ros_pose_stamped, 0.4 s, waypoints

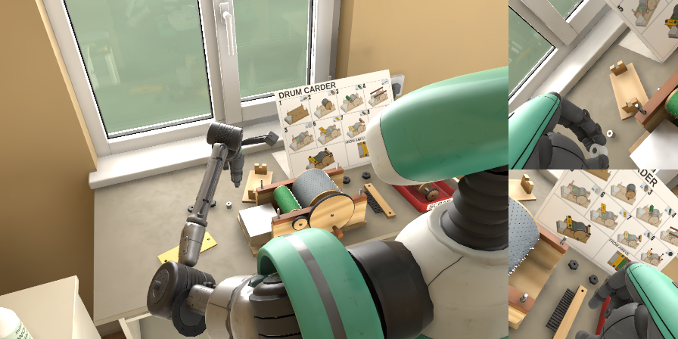R 474 -239 1019, -1 -1 -100, 100 -5 0, 17, tips 15 25 124, 15 69 125, 6 43 74, -10 40 66, -22 39 60. L 583 151 1026, -1 1 -100, -97 24 1, 8, tips 16 -32 124, 23 -56 125, 7 -56 126, -10 -42 57, -22 -42 51. Base. Camera -215 331 1655, 77 -22 -59, -31 -95 -5
right_pose: {position: {x: 0.4738, y: -0.2388, z: 1.0188}, orientation: {x: 0.723, y: 0.690, z: -0.006, w: 0.002}}
right_gripper: {position: 0.0166}
right_thumb: {thumb_x: 0.0154, thumb_y: 0.0247, thumb_z: 0.1245}
right_index: {index_x: 0.0154, index_y: 0.0694, index_z: 0.1252}
right_middle: {middle_x: 0.0065, middle_y: 0.0431, middle_z: 0.0744}
right_ring: {ring_x: -0.0098, ring_y: 0.0399, ring_z: 0.0661}
right_little: {little_x: -0.0215, little_y: 0.0388, little_z: 0.0596}
left_pose: {position: {x: 0.5827, y: 0.1507, z: 1.0255}, orientation: {x: -0.616, y: 0.788, z: 0.007, w: 0.000}}
left_gripper: {position: 0.0084}
left_thumb: {thumb_x: 0.0157, thumb_y: -0.0325, thumb_z: 0.1244}
left_index: {index_x: 0.0233, index_y: -0.0556, index_z: 0.1251}
left_middle: {middle_x: 0.0067, middle_y: -0.0561, middle_z: 0.1258}
left_ring: {ring_x: -0.0100, ring_y: -0.0421, ring_z: 0.0566}
left_little: {little_x: -0.0219, little_y: -0.0419, little_z: 0.0513}
base: {forward: 0.0000, left: 0.0000, turn_left: 0.000}

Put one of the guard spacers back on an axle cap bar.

right_pose: {position: {x: 0.4740, y: -0.2390, z: 1.0187}, orientation: {x: 0.723, y: 0.690, z: -0.006, w: 0.002}}
right_gripper: {position: 0.0172}
right_thumb: {thumb_x: 0.0155, thumb_y: 0.0246, thumb_z: 0.1245}
right_index: {index_x: 0.0153, index_y: 0.0691, index_z: 0.1252}
right_middle: {middle_x: 0.0064, middle_y: 0.0432, middle_z: 0.0747}
right_ring: {ring_x: -0.0099, ring_y: 0.0398, ring_z: 0.0661}
right_little: {little_x: -0.0213, little_y: 0.0388, little_z: 0.0597}
left_pose: {position: {x: 0.5992, y: 0.0782, z: 1.0223}, orientation: {x: -0.619, y: 0.785, z: 0.007, w: 0.001}}
left_gripper: {position: 0.0000}
left_thumb: {thumb_x: 0.0150, thumb_y: -0.0409, thumb_z: 0.1222}
left_index: {index_x: 0.0227, index_y: -0.0529, index_z: 0.1241}
left_middle: {middle_x: 0.0063, middle_y: -0.0504, middle_z: 0.1229}
left_ring: {ring_x: -0.0105, ring_y: -0.0417, ring_z: 0.0570}
left_little: {little_x: -0.0215, little_y: -0.0416, little_z: 0.0516}
